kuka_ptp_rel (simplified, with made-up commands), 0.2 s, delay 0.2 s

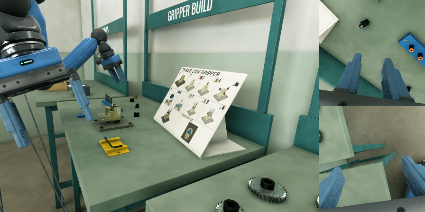R joints 26 -6 140 0 -110 -136, 393 -369 187, 38 -18 -91, -88 -36 -30, 94. L joints 17 -6 140 0 -110 38, 414 315 188, 40 13 -91, -77 59 -26, 35. Torso joints 755. Base. Camera 539 -689 305, 8 97 -24, 100 -7 3

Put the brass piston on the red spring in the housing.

R: PTP_REL {A1 -0.21, A2 -0.17, A3 0.35, A4 -0.14, A5 -0.09, A6 0.13}
L: PTP_REL {A1 0.42, A2 -0.10, A3 0.08, A4 0.28, A5 0.05, A6 -0.25}
SET_base({forward -18.5, left 38.4, turn_left -0.01})
